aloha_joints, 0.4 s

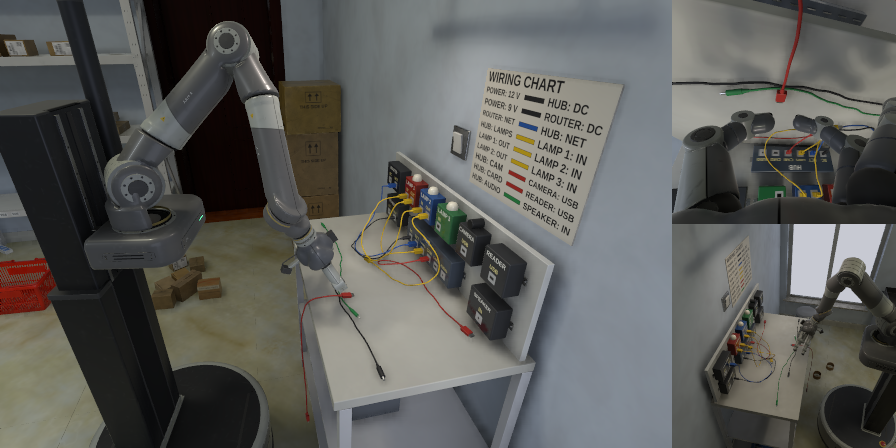R joints -30 40 -42 135 -52 -46 -25, 547 -6 64, 46 19 -87, -31 95 4, 22, tips 0 -24 158, 30 124 157, 0 22 160, -30 124 157. Torso joints 780. Camera 507 -860 671, 4 89 -45, 100 -4 -1
[-0.524, 0.700, -0.733, 2.362, -0.904, -0.808, -0.444, 0.14, 0.000, -0.024, 0.158, 0.030, 0.124, 0.157, 0.000, 0.022, 0.160, -0.030, 0.124, 0.157, 0.780]

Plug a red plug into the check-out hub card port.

[-0.509, 0.723, -0.718, 2.358, -0.866, -0.831, -0.461, 0.15, 0.000, -0.024, 0.158, 0.030, 0.124, 0.158, 0.000, 0.021, 0.160, -0.030, 0.124, 0.157, 0.780]
